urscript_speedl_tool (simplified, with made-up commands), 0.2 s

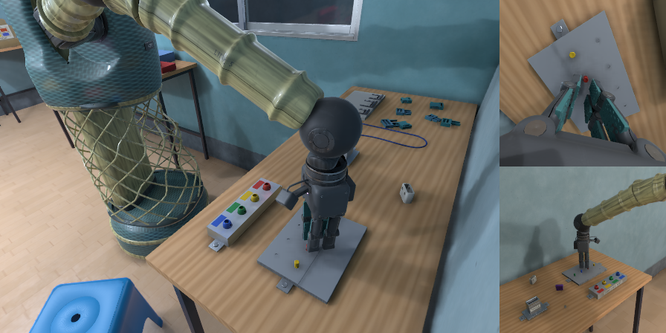R 102 420 360, 0 100 0, -14 0 99, 18. Camera 465, -4 57 82, 100 7 0

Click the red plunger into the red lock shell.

speedl(in_tool([0.003, 0.004, 0.026, -0.02, -0.01, 0.02]), a=5)
rq_move(214)
